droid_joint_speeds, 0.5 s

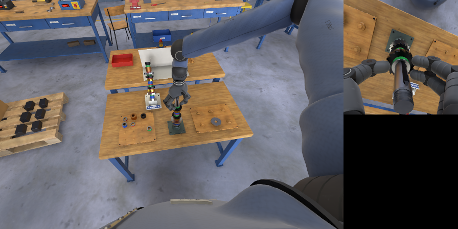R joints 100 33 -122 108 -62 2 57, 709 -160 238, -2 3 -100, -28 96 3, 39, tips 0 -32 159, 15 30 160, -15 30 160. Torso joints 890. Base. Head -11 52. Camera 132 -20 928, 60 -11 -79, -18 -98 0

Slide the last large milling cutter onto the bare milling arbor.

[0.06, 0.15, -0.01, 0.22, -0.03, -0.06, 0.04, 0.71, 0.000, -0.006, 0.000, 0.000, 0.008, 0.000, 0.000, 0.008, 0.000, 0.003, 0.000, 0.000, 0.000, 0.00, 0.00]
